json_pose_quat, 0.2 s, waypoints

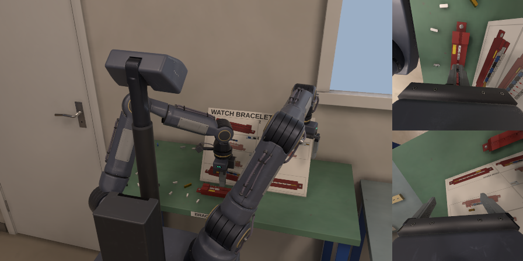R 440 -379 181, 0 0 -100, 26 97 0, 110. L 347 -120 58, 0 0 -100, 100 1 0, 5. Base. Camera -766 -379 887, 84 27 -47, 29 -96 -3
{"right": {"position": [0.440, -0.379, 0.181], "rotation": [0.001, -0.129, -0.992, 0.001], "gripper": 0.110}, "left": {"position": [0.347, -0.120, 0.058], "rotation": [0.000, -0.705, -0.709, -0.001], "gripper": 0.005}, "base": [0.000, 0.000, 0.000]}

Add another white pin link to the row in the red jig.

{"left": {"position": [0.347, -0.120, 0.057], "rotation": [0.000, -0.707, -0.707, 0.001], "gripper": 0.000}}
